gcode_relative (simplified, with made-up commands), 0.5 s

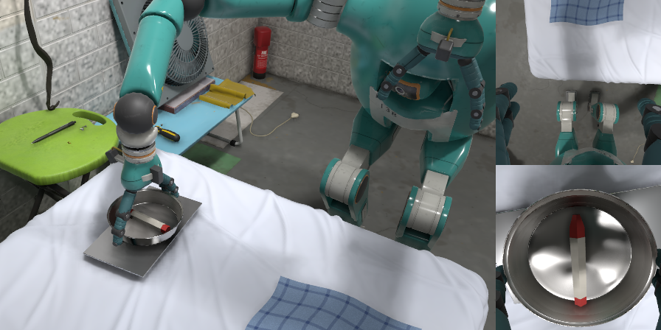R 627 -377 47, -1 1 -100, -100 0 1, 126, tips 0 -82 141, 12 84 141, -12 84 141. L 435 62 352, 0 0 -100, 0 -100 0, 126, tips 0 75 145, 12 -74 147, -12 -74 147. Camera 1195 126 718, -73 -36 -59, -48 87 6

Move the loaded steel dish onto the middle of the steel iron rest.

T1 M100 (thumb) 0.0 -9.5 -6.7
T1 M100 (index) 0.0 7.3 -4.8
T1 M100 (middle) 0.0 7.2 -5.0
